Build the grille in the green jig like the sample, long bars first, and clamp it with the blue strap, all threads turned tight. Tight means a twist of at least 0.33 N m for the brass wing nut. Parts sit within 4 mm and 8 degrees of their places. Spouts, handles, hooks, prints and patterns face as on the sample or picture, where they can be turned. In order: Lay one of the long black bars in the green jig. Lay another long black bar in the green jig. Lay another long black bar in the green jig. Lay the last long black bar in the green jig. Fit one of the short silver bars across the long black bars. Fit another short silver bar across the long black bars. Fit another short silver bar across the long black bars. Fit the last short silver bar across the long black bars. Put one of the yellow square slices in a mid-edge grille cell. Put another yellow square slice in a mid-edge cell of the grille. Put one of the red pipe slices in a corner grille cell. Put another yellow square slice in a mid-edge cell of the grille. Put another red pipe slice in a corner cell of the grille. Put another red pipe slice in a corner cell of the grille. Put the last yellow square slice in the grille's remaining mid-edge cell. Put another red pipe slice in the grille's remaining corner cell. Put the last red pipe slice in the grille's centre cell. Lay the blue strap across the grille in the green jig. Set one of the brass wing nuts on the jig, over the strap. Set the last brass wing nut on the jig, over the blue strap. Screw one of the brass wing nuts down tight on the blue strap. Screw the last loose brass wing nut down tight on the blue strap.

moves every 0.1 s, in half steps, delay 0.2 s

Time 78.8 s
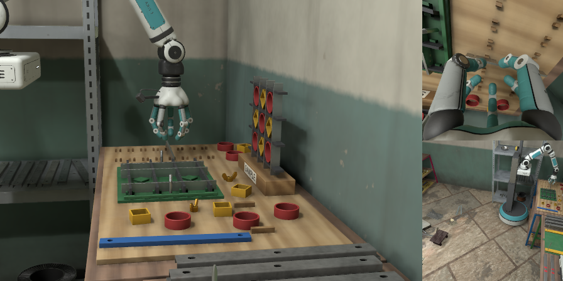C513 R471584646500600500552500585048t500468647i530490647m519526647r481526647l469490647e415439625

R498524528502522501500
R498520513503512499500
R499512502
R498504499
R498500499500500500500
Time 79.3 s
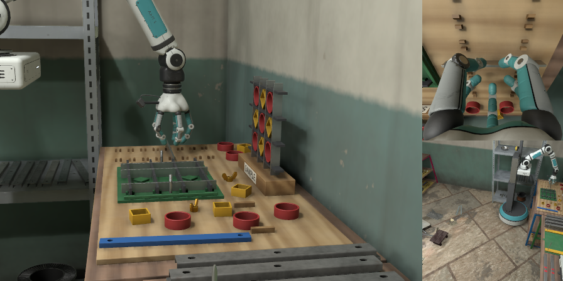C513 R471591656500600500570500571048t500468647i530490647m519526647r481526647l469490647e417444631

hold
hold
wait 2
R500496496
hold
hold
